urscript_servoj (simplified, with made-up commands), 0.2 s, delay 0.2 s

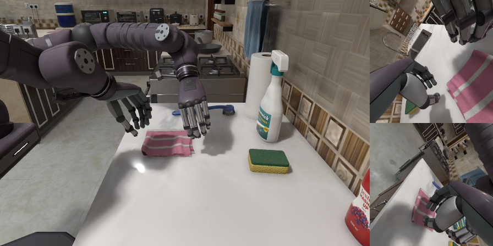R joints 11 33 41 122 -67 10 -8, 574 59 1002, 35 4 -94, 13 99 9, 19, tips 15 25 139, 21 59 141, 4 59 140, -13 59 136, -27 62 121. L joints 27 65 68 71 -43 59 -69, 736 77 979, 24 -10 -97, 7 99 -9, 20, tips 15 -24 140, 21 -59 141, 4 -60 140, -12 -60 136, -27 -60 120. Torso joints 538. Camera 713 -488 1306, -1 88 -47, 100 0 -1
right: servoj([0.1891, 0.5686, 0.7177, 2.1242, -1.1728, 0.1659, -0.1352])
right: rq_move(212)
right: set_thumb([0.015, 0.025, 0.139])
right: set_index([0.021, 0.059, 0.141])
right: set_middle([0.004, 0.059, 0.140])
right: set_ring([-0.013, 0.059, 0.136])
right: set_little([-0.027, 0.062, 0.121])
left: servoj([0.4678, 1.1289, 1.1925, 1.2403, -0.7578, 1.0384, -1.2075])
left: rq_move(210)
left: set_thumb([0.015, -0.024, 0.140])
left: set_index([0.021, -0.059, 0.141])
left: set_middle([0.004, -0.060, 0.140])
left: set_ring([-0.012, -0.060, 0.136])
left: set_little([-0.027, -0.060, 0.120])
set_torso([0.538])

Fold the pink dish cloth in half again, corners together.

right: servoj([0.2283, 0.5701, 0.7634, 2.1254, -1.1514, 0.1877, -0.1633])
right: set_index([0.021, 0.059, 0.140])
left: servoj([0.4608, 1.1062, 1.1725, 1.2546, -0.7674, 1.0129, -1.1579])
left: rq_move(209)
left: set_ring([-0.012, -0.061, 0.136])
left: set_little([-0.027, -0.063, 0.120])
